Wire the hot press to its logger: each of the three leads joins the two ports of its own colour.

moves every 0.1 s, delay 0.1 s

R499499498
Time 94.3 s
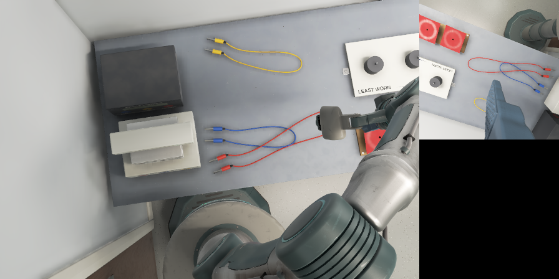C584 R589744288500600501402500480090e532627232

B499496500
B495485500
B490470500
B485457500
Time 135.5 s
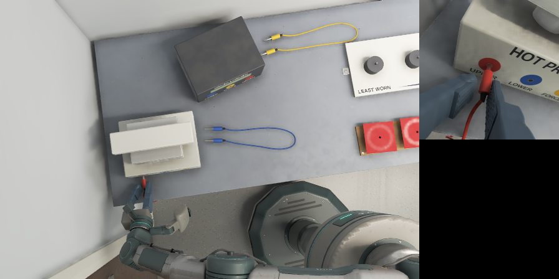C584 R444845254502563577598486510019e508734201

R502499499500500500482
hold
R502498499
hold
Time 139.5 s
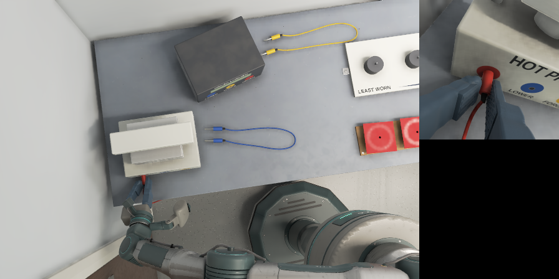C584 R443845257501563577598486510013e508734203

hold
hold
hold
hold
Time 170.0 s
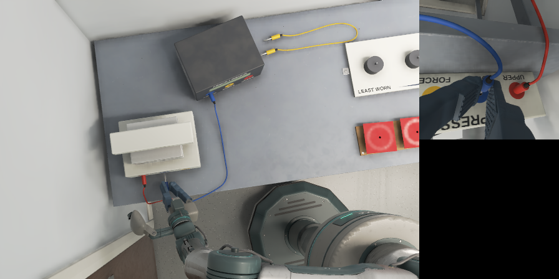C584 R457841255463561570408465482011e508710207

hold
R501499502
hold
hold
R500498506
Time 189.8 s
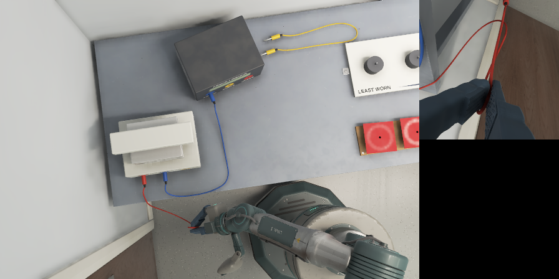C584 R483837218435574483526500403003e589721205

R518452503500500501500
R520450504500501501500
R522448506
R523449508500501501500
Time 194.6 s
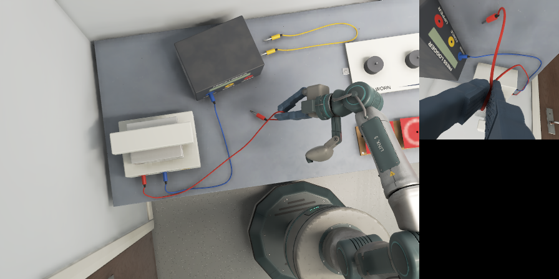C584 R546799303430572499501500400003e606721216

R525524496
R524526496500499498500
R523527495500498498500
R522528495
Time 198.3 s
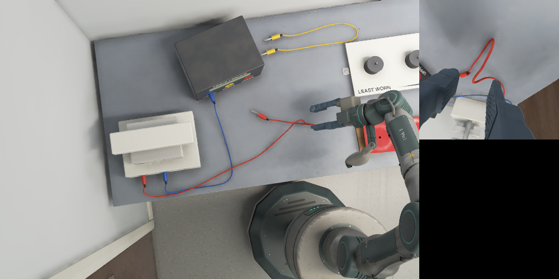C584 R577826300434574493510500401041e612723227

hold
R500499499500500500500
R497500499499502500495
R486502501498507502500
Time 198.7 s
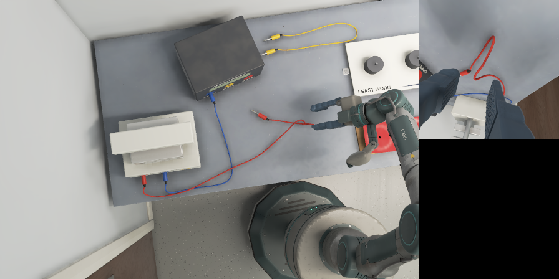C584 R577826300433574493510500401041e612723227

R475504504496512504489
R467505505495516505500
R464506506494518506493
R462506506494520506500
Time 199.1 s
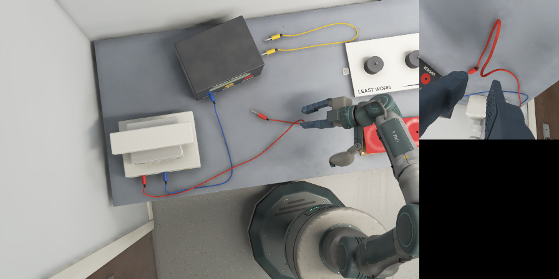C584 R565829302428570502490493401023e610723228

R461506507494521506500
R463506507494521506500
R466507507494520506500
R470507507494518506500
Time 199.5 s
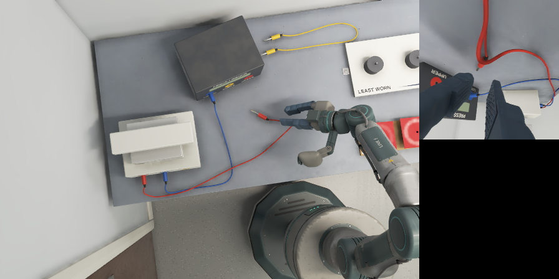C584 R550832306426565517463482409023e606723227

R476506506495515505500
R487504502
R496501500499503501500
hold
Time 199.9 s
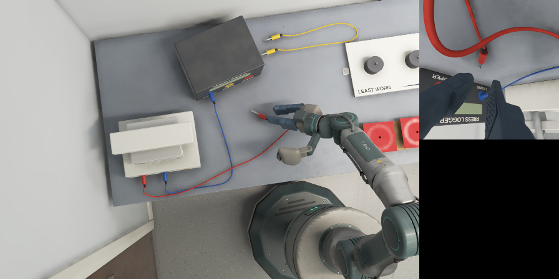C584 R543834307426563524452476415023e603724228

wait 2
R500498499
R500496499
R500492499e500494500
R500486499e500487502
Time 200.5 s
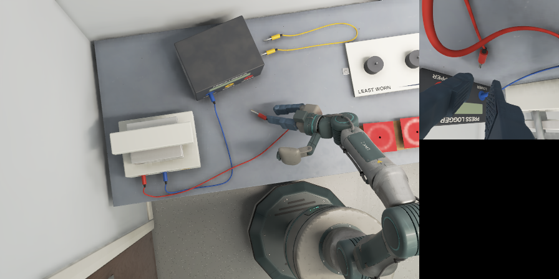C584 R543833307426563524452476416023e603723228

R500479499e500480502
R501474499e500477500
R501470499e501476497
R500472499e500477498
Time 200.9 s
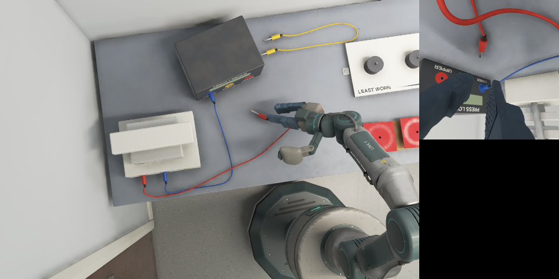C584 R543826307426563524452476416023e604717228

R500476499e500478501
R500478499e500478502
R501477500e500478502
R500477499e500478502
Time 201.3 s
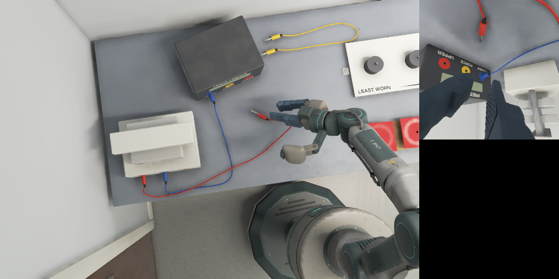C584 R543816307426563524452476416023e604707227

R500477499e500478502
R500478499e500478502
R501477499e500479502
R501477499e500479501
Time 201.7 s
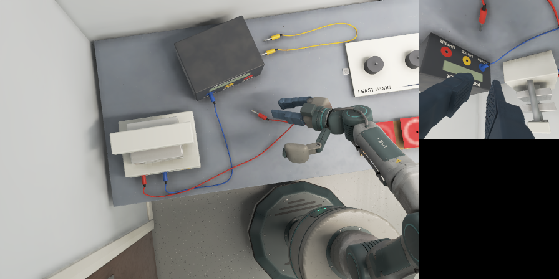C584 R543807307426563524452476416023e604698227

R500477499e500479501
R500478499e499479502
R500480499e499479504
R500485499e499482507
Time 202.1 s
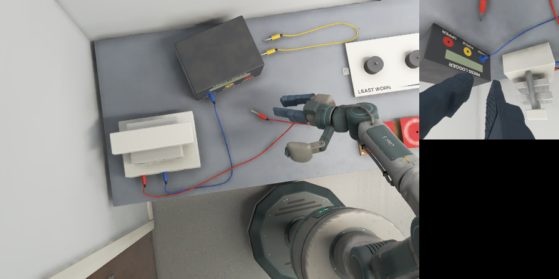C584 R543798308426563524452476416023e604689227

R500492499e499489506
hold
hold
hold
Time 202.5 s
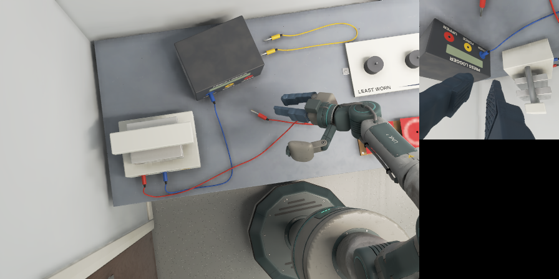C584 R543795308426563524452476416023e603684229

hold
R501518498498499497500
R501539498495498495500
R500551499494498493500
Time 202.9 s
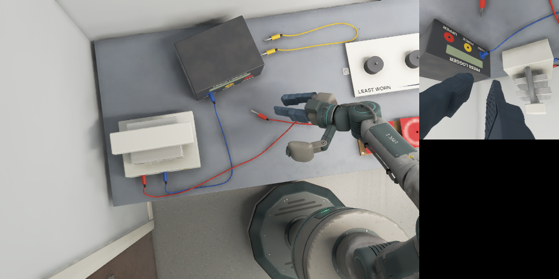C584 R544796307427564523452476416023e603685230

R500550499494498493500
R500548496494498493500
R500547496494498493500
R499546498495498493500
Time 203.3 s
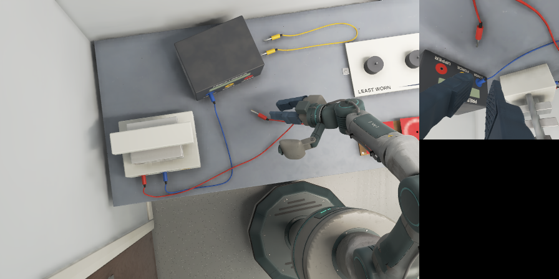C584 R543820307433573514452472417023e597694249

R498541500496498494500
R499525499497499496500
R500508499
hold
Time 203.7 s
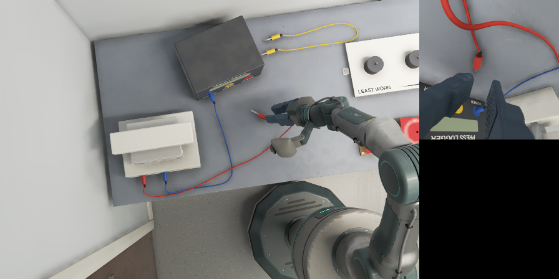C584 R542834307438578508452471417023e594700258

hold
hold
hold
R495510503
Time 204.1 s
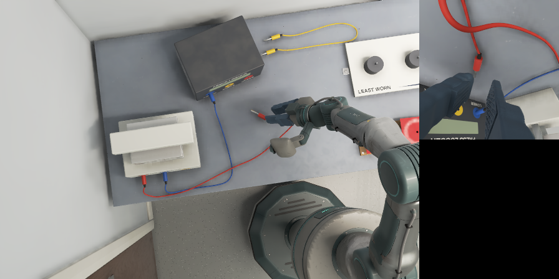C584 R543834307438578508452471417023e594700258

R489520506
R485526508
R487524507500500500497
R492520504
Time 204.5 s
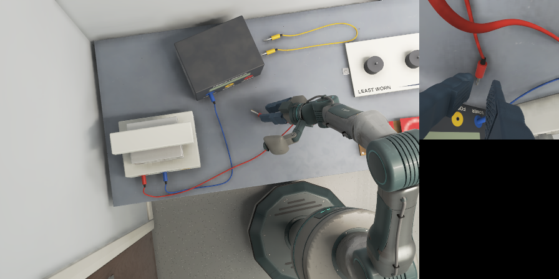C584 R537844310438578508452471417023e589708265

R498515502500500500496
R501510501
R501507500
R501504499
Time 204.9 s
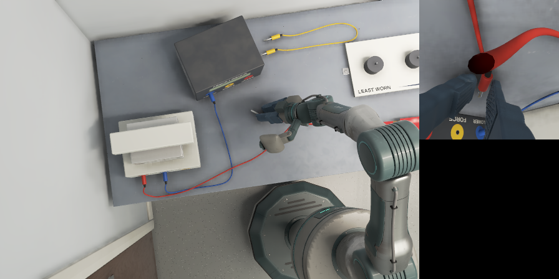C584 R537849311438578508452471417018e588712269

hold
R500501499
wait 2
R500503499
R500505498500500500483
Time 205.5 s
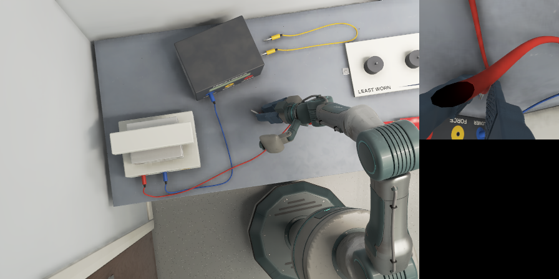C584 R537849311439579508452471417018e588712269

R500505498
hold
hold
hold
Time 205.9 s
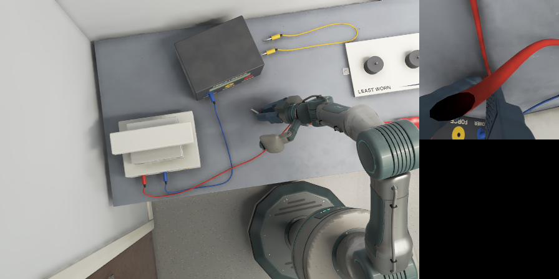C584 R537850312439578509452471417011e588712269

hold
R499488498
R498474500500502500500
R497465506500508501500
R497469510499514501500
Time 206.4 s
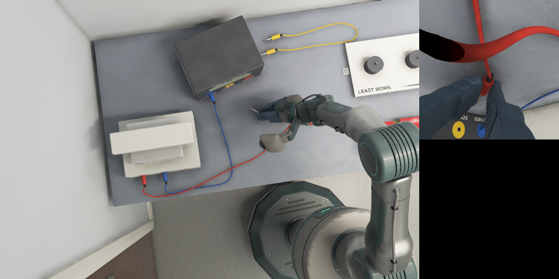C584 R537845312439578509451471418011e588709266

R495473517500519502500
R494475521500522502500
R494475523500524503500
R494475523500524503500
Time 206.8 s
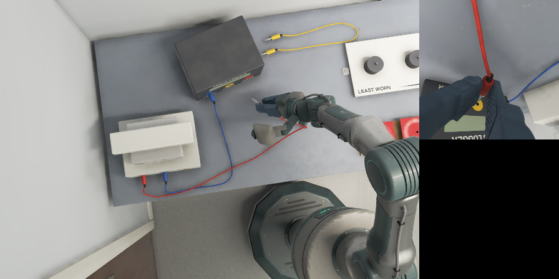C584 R534833319442577525430469435011e588701256

R495479521500522502500
R496484517500518501500
R499490510500511501500
hold
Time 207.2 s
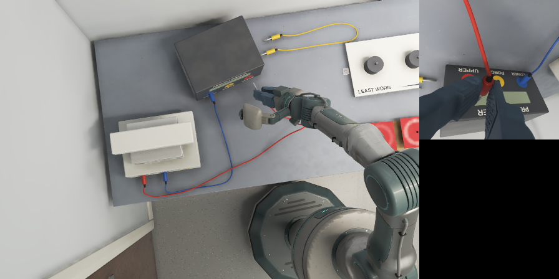C584 R532826328449576540416466458011e586698252

hold
R501499499
hold
hold
R499510502500500499500
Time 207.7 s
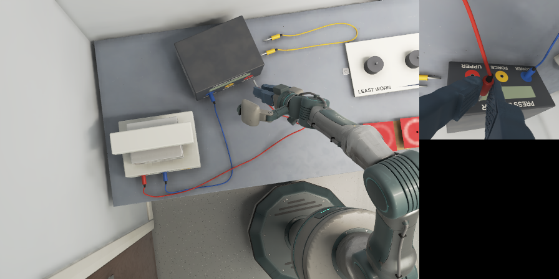C584 R532825328449576541415466459011e586698252

R498521504
R498528506499501500500
R498526506
R498524506500501500500
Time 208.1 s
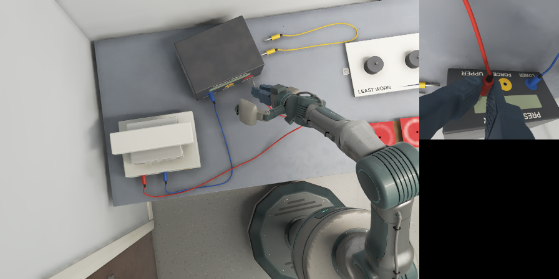C584 R531834330450576541415466460011e583704259

R498521506
R498513507
R498504507
R497499508
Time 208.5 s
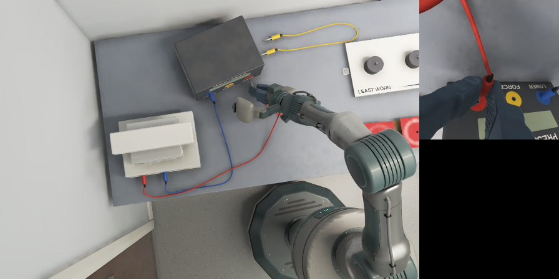C584 R530841333450576541415466460011e581709264

R497498508
hold
hold
R501499499500500500500
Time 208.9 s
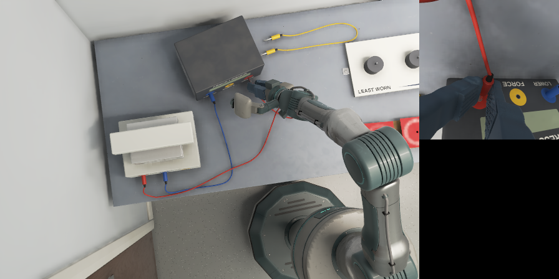C584 R529842336451577541415466460011e580710265

hold
hold
hold
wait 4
R499499505
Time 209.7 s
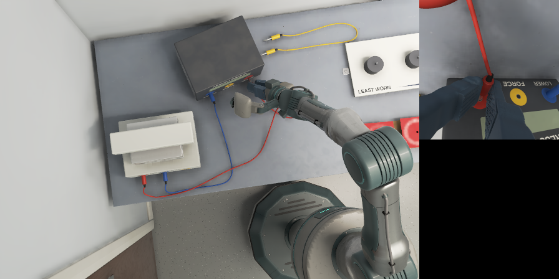C584 R529842336451577541415466460011e580710265

R497499510
R497499509
hold
hold
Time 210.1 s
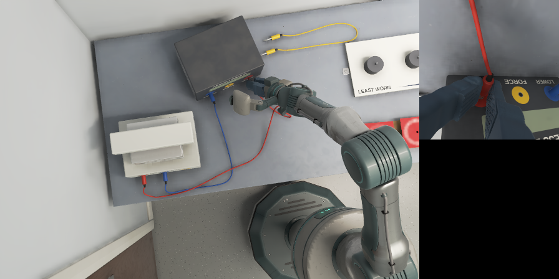C584 R528842338451577540415466460011e580711266

hold
R501499501
R502499499500501500510
R502499498500501500508
hold
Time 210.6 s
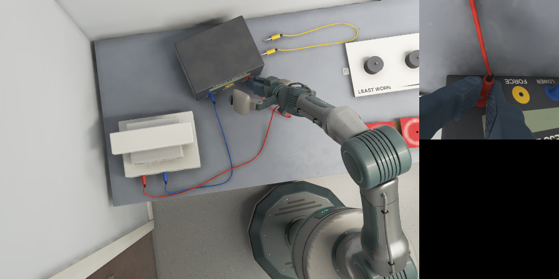C584 R528842338451577541415466461012e580711266

hold
R502499497
R502504491
R502508485
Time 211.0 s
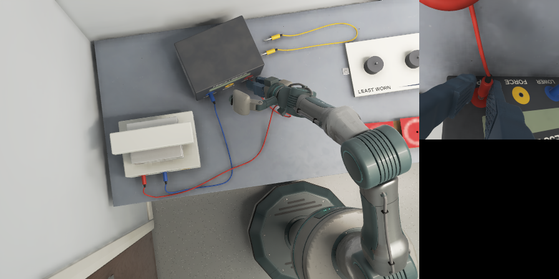C584 R528842337451577541414466461019e580711265

R502507488500501499500
R501502494
R500499499500500500500
hold
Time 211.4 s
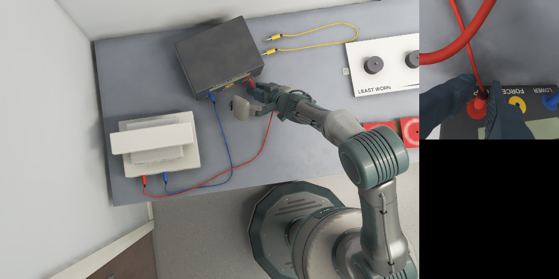C584 R529844334452577541414467462019e579711265

hold
R501498499500500500481
hold
hold
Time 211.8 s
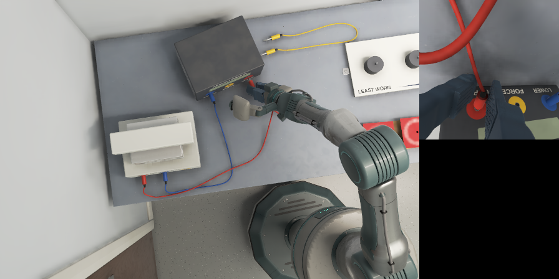C584 R529844334452577541414467462013e579711265

hold
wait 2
R499499504
R497499510
R495499515
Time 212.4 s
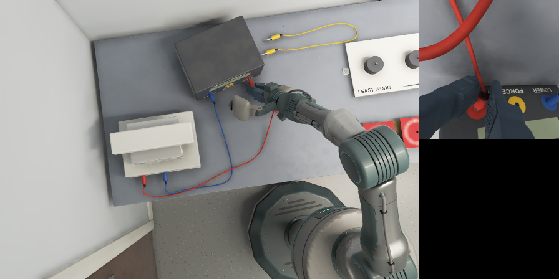C584 R529844334452577541414467462013e579712265

R494499518
R494499517
hold
hold
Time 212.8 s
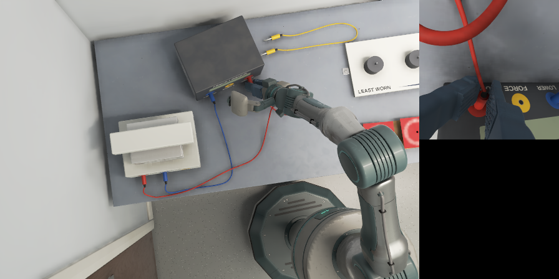C584 R527845337452578540414467461013e578713267

hold
hold
R497499510
R496499512
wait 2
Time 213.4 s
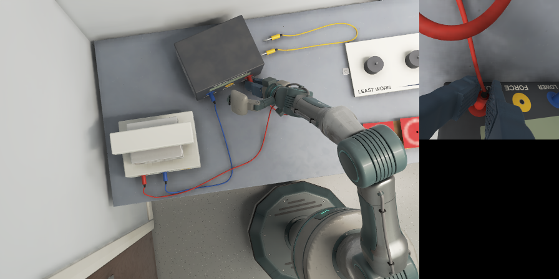C584 R527845338452578540414467462013e578714268

hold
R499499502
R501499497
R501499495
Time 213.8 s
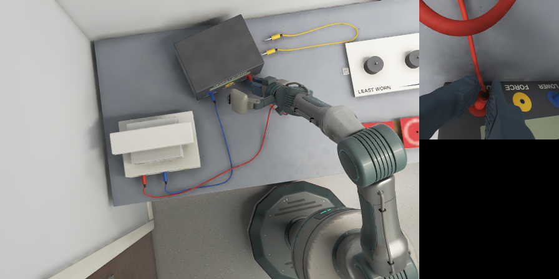C584 R527845339452578540414467462013e578714267

hold
hold
R501499496500500500510
hold
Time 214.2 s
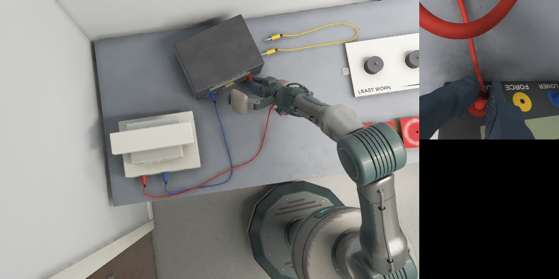C584 R527845339452577541414467462013e579713267

hold
R501498498
R502497498
R506488494
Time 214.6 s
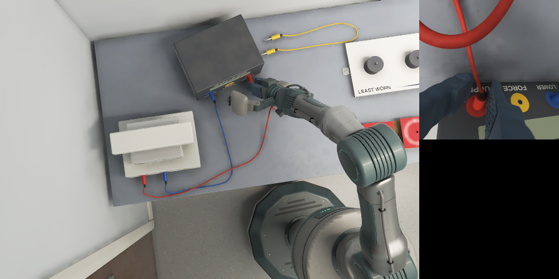C584 R527844338452577541414467462023e579713266

R512476490
R517467490501500501500
R520464493501498501500
R521464502504491502500
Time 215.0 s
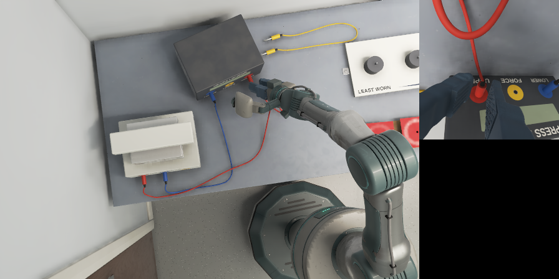C584 R532835334451577541414466461023e585704259

R521464511507485503500
R520468519507479504500
R518471523506476503500
R515479526506472503500
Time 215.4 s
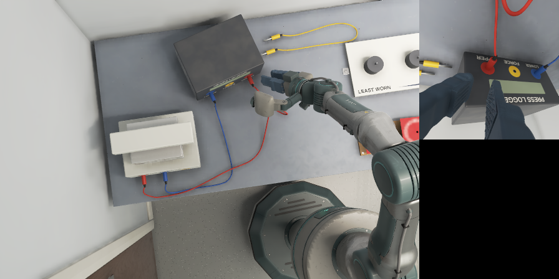C584 R540821340439571535427467440023e595702260

R511485526506470503503
R509493523505469504500
R508498520505469504500
R508509519504469503500
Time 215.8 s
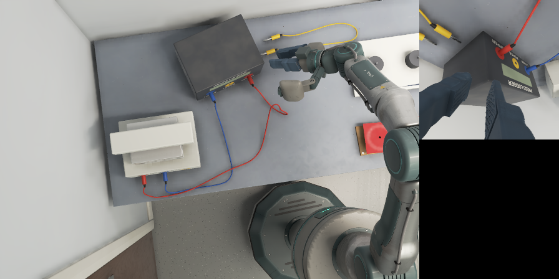C584 R544816349427567515455470416026e600709269

R507520521504470502500
R509530524503472501500
R512534526504474501500
R517531525506478503500
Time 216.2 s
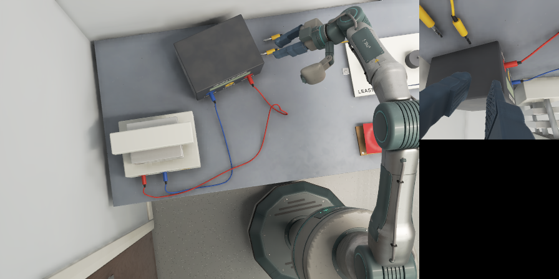C584 R549825360426565483500474403026e603740290

R519524522507483504500
R513512513506491504500
R504503504503497502500
hold
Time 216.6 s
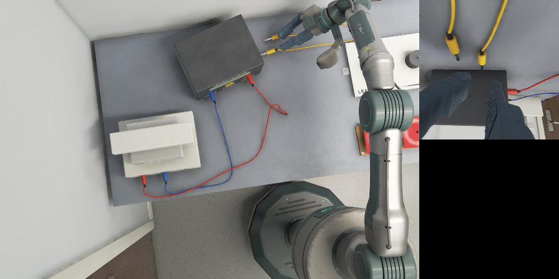C584 R555834367428564472521481404026e605757297

hold
hold
hold
hold
R499498499
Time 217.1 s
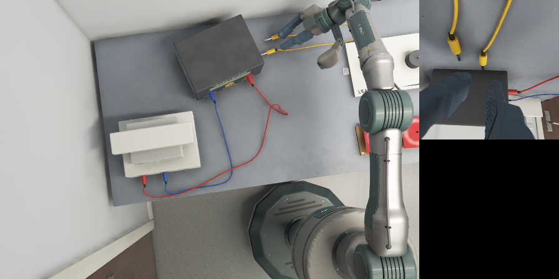C584 R555834367428563472521482404026e605757297

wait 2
R499499498
hold
R495504497
R487514494
